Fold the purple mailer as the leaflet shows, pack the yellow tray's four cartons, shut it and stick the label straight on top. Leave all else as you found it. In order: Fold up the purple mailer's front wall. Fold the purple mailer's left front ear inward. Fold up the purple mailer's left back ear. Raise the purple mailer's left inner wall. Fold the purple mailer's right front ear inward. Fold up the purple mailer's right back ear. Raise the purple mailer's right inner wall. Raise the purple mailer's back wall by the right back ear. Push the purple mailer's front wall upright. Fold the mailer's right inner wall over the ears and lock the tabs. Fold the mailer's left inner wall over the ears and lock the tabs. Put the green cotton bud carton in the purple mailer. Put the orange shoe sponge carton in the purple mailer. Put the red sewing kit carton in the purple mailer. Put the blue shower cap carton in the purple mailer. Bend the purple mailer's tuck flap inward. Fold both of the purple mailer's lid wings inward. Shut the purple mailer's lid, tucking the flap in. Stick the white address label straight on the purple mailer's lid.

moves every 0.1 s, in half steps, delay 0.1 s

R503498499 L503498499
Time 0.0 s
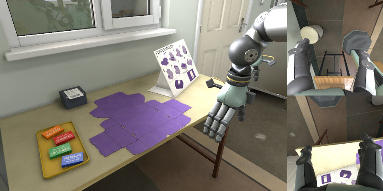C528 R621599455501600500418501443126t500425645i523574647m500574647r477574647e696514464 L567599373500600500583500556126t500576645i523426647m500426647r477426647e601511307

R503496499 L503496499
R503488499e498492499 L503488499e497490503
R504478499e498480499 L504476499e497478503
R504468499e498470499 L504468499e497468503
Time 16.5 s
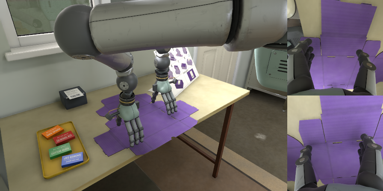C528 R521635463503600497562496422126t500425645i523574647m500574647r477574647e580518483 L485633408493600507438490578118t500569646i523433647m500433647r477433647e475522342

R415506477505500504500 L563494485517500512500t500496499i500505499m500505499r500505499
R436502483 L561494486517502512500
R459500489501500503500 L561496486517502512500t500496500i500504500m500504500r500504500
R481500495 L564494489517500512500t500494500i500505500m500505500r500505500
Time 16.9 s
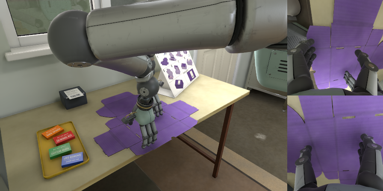C528 R504636459501600499562499422126t500425645i523574647m500574647r477574647e567523468 L497632405484597520440474576108t500565645i523438647m500438647r477438647e474524337

R497498501501500503500 L564494487517500512500t500491500i500505500m500505500r500505500
L562496488517500512500t500492500i500505500m500505500r500505500
R504498501 L557496489517500512500t500499500i500505500m500505500r500505500
L544496490513500511500t500499500
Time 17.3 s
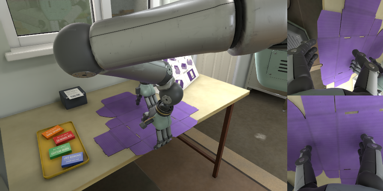C528 R502636459500600500562500422126t500425645i523574647m500574647r477574647e566524466 L511631403475591532443459571095t500557645i523444647m500444647r477444647e475529337

L530496494508500507500t500499500
L516498497t500497500
Lt500494500i500504500m500504500r500504500
Lt500500499i500501500m500501500r500501500
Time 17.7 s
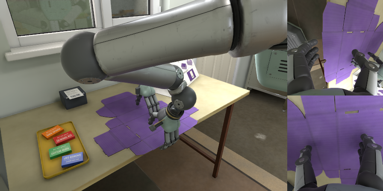C528 R502636458500600500562500422126t500425645i523574647m500574647r477574647e566524466 L515630402471588537445453569092t500556645i523447647m500447647r477447647e477534339

Lt500497500i500502500m500502500r500502500
Lt500501500i500499500m500499500r500499500
hold
R504498501
Li500499500m500499500r500499500
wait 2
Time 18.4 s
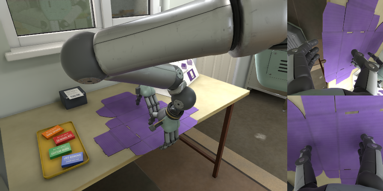C528 R502636459500600500562500422126t500425645i523574647m500574647r477574647e566524466 L515631402471588536445453569089t500555645i523448647m500448647r477448647e476534339

R502504501 L500506500t500498500i500501500m500501500r500501500
R499510502 L498516499500502500500t500492500i500504500m500504500r500504500
R499516502 L498532499t500498500i500501500m500501500r500501500e500506489
R499518502 L500546500t500496500i500504500m500504500r500504500e503512497
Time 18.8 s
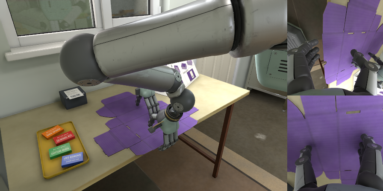C528 R502638459500600500562500422126t500425645i523574647m500574647r477574647e565525465 L515633402471588537445453569084t500551645i523449647m500449647r477449647e476534338

R502518501 L499548504i500505500m500505500r500505500
R502514501 L494536511
R503518499t500499500 L487518519t500498500
R504520499 L482496525t500496500i500503500m500503500r500503500
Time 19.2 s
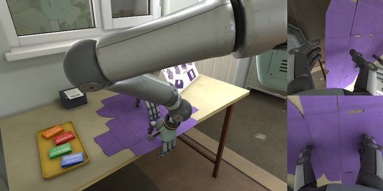C528 R501640459500600500562500422126t500425645i523575646m500575646r477575646e565527463 L513643403471588537446453570078t500549645i523454647m500454647r477454647e477537338

Ri500498501m500498501r500498501 L485478522502500501500t500485499i500508500m500508500r500508500
L491464514503500503500t500499500i500503500m500503500r500503500
L493450508503500503500t500499500i500501500r500502500
Ri500497501m500497501r500497501 L491440512t500497500i500503500m500502500r500502500
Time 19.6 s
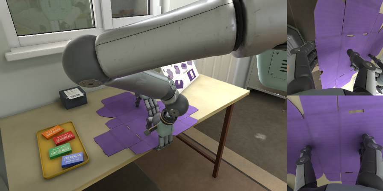C528 R501640459500600500562500422126t500425645i523576646m500576646r477576646e565527463 L511637407470587538446451569068t500543645i523457647m500457647r477458647e477535338

L487442519499502496500t500487499i500508500m500508500r500507500e491460501
Rt500499500 L480448527495502490500t500481497i500511499m500511499r500510499
Rt500499500i500496502m500496502r500496502 L472458537493502485500t500476494i500514498m500514498r500514498
L465468545490504481500t500481495i500513498m500513498r500513498
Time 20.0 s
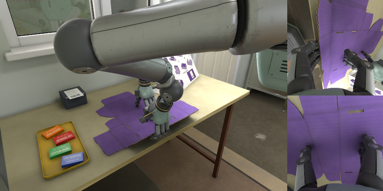C528 R501639459500600499562499421126t500425645i523575646m500575646r477575646e565527463 L507626411475589538445455570052t500531644i523461646m500462647r477462647e475528338

L461482550487504478500t500509502i500503500m500503500r500503500
L459494553486504476500t500514504i500502501m500501501r500501501
L462508552487504476500i500501501
Ri500497501 L466518547489502477500
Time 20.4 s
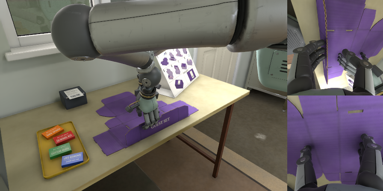C528 R501640459500600499561499421126t500424645i523574647m500574647r477574647e565527463 L499624420491595530441471575048t500531644i523464647m500465647r477466647e475522340

Rm500497501 L474520535492502482500i500504500m500503500
L483516524495502490500i500505500m500503500
L491510514498500495500i500506500m500501500
Rt500501500 Li500508500
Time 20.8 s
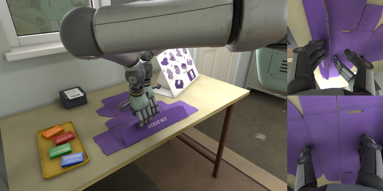C528 R501640459500600499561499421126t500423645i523574647m500574647r477574647e565527463 L494628426503597524439483577050t500535645i523463647m500467647r477467647e476523345

hold
Li500510499
L501502503
L508496495505500504500i500511499e498494493
L517490483507500509500i500511498
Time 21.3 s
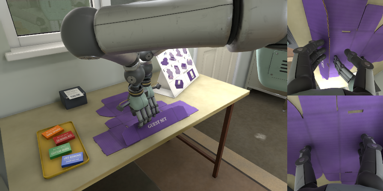C528 R501640459500600499561499421126t500423644i523574647m500574647r477574647e565527463 L494628426503597523439484577050t500535645i523463647m500467647r477467647e476524346

Rt500502501 L529486468509500512500i500510498
L539488452508500514500
L536502447505498515500
L524518447503498514500i500501500
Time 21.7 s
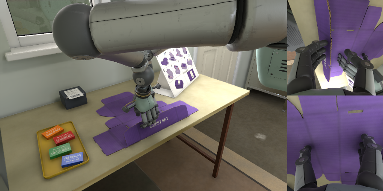C528 R501640459500600499561499421126t500424644i523574646m500574647r477574647e565527463 L500625420495596528440474576050t500535645i523473645m500467647r477467647e475522339

Rt500502501 L492524446500498511500i500499501
L458522446500498506500i500496501
L434522442499498504500i500494501e498494429
L422520444497498503500
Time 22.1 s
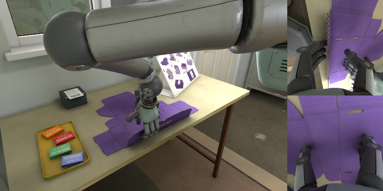C528 R501640459500600499561499421126t500424644i523574646m500574647r477574647e565527463 L498629407487595529441469575050t500535645i523473646m500467647r477467647e474524330

Rt500503501 L425516460i500496500
Rr500497501 L439514482496500499500
Rt500503502 L454508511492500497500
L465498536491500495500
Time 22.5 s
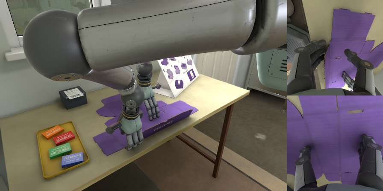C528 R501640459500600499561499421126t500424644i523574646m500574646r477574647e565527463 L482634398486595527441470575050t500535645i523467646m500467647r477467647e474523319

L481490553488500491500
L492486557484500490500r500501500
L504488559484500490500
Rt500503501 L518490556484498490500
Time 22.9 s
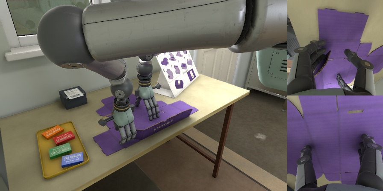C528 R501640459500600499561500421126t500424645i523574646m500574646r477574647e565527463 L477633407492598519440480577050t500535645i523467646m500467647r477465647e474522332

Rr500497501 L532492548486498491500r500503499
L543494539488500491500e514500567
Ri500496502 L550500527490500492500r500503499e514500561
L553506517490500492500
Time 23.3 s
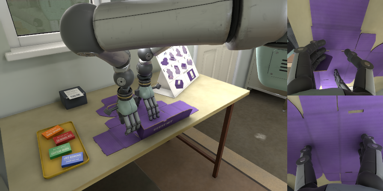C528 R501640459500600499561500421126t500424645i523574646m500574646r477574646e565527463 L483631417499600509439493579050t500535645i523467646m500467647r477467646e476522348

L554512505493500495500r500501500
L552516498496498499500
L539516493
Rm500496502 L525512494r500499501
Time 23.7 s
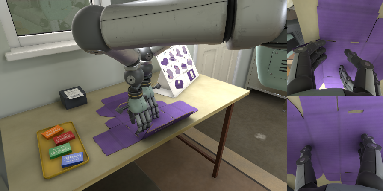C528 R501640459500600499561500421126t500424645i523574647m500574646r477574646e565527463 L495634419503600504438499579050t500535645i523467646m500467647r477469646e478524355

L514506497r500498501
hold
Lr500498500
Rt500503501 Lr500498500
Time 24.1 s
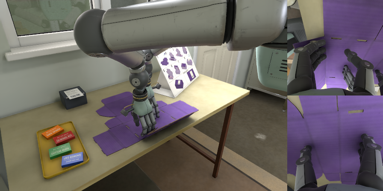C528 R501640459500600499561499421126t500424645i523574647m500574647r477574646e565527463 L498635418503600504438499578050t500535645i523467646m500467647r477468647e479525355

Ri500495502r500496502
Lr500497500
L499500502
L497502501
hold
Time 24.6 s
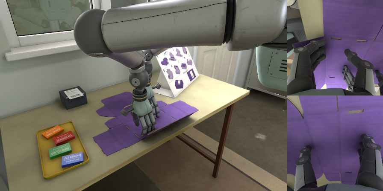C528 R501640459500600499561499421126t500424645i523574647m500574647r477574647e565527463 L498635418503600504438499578050t500535645i523467646m500467647r477467647e479525355

hold
Ri500495501
hold
Rt500504502 L497496501
L490492505
L476484506r500499500
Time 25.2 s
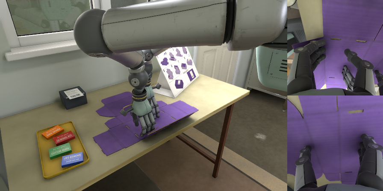C528 R501640459500600499561499421126t500424645i523574646m500574647r477574647e565527463 L497635419503600503438499578050t500535645i523467646m500467647r477466647e479525355

Ri500496502m500496501 L461474507r500500501
Rr500496501 L449464505504500501500
L446456497507500505500r500501500
L447452487507498505500
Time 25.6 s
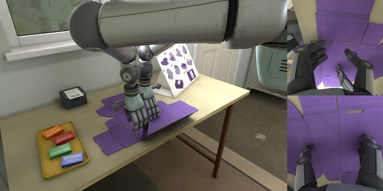C528 R501640459500600499561499421126t500424645i523574646m500574646r477574646e565527463 L488629419502600505438497578050t500535645i523467646m500467647r477466647e477521353

L452452485506494502500
L459460489506488496500
L469476497502480488500
L476490506499474485500
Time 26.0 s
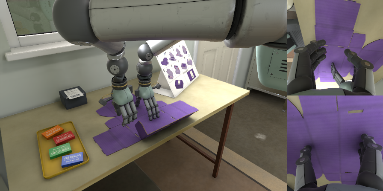C528 R501640459500600499561499421126t500424645i523574646m500574646r477574646e565527463 L478619416503599510433495574050t500535645i523467646m500467647r477467647e475516344

L481498510498472482500
Rm500496502 L481500510497472480500
Rt500505502 L481500510499470480500
L481498510499470480500
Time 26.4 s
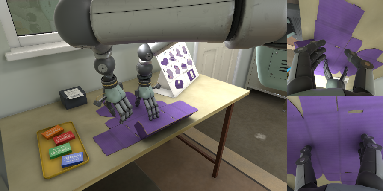C528 R501640459500600499561499421126t500424645i523574646m500574646r477574646e565527463 L473619418515598510419506558050t500535645i523467646m500467647r477467647e475518344

Ri500495502 L479498510499470480500
L481502512499472480500
L484506513499472480500
L486506514498470482500
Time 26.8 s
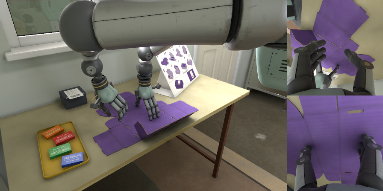C528 R501640459500600499561499421126t500424645i523574646m500574647r477574646e565527463 L469619420527595514410520538050t500535645i523467646m500467647r477467647e476521346

Rr500496502 L487508512498470482500
L487510512499472480500
L487512512499472480500
Rm500495502r500496502 L487512512499472480500
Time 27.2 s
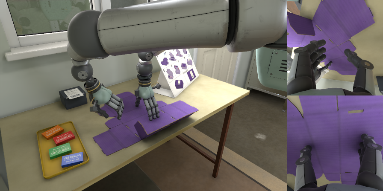C528 R501640459500600499561499421126t500424645i523574646m500574647r477574646e565527463 L466621423537591520408534517050t500535645i523467646m500467647r477467647e477525351

Ri500495503 L487512512499470480500
L488510515498470482500
L487512512498472482500
L487512512499472480500
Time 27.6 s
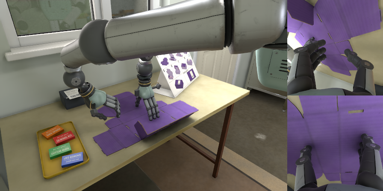C528 R501639459500600499561499421126t500425645i523574647m500574647r477574647e565527463 L463624426545585528412548496050t500535645i523467646m500467647r477467647e480530357

L489512513499470480500e526524546
Rt500504502 L489512513498470482500e524524539
Ri500494501 L488510510498470482500
L490510511499470480500
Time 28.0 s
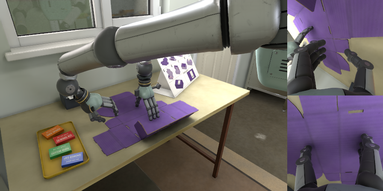C528 R501639459500600499561499421126t500424645i523574647m500574647r477574647e565527463 L459626429550578538423560477050t500535645i523467646m500467647r477467647e485535366

L490512511499472480500
L492510510499478485500
L495506507500484489500
L499502504500490494500
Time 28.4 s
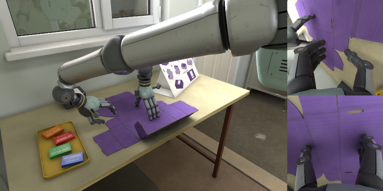C528 R501639459500600499561499421126t500424645i523574646m500574647r477574647e565527463 L457629431552571547438569464050t500535645i523467646m500467647r477467647e489541369

L500502500499494497500
Ri500495502r500496501
hold
hold
hold
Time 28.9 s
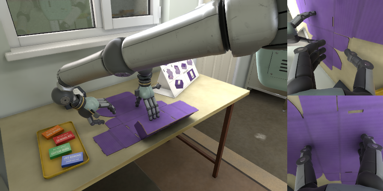C528 R501639459500600499561499421126t500424645i523574646m500574647r477574647e565527463 L457629431552570549441570461050t500535645i523467646m500467647r477467647e489542369

Rm500496501 L504498499
hold
L504498501
Ri500495502
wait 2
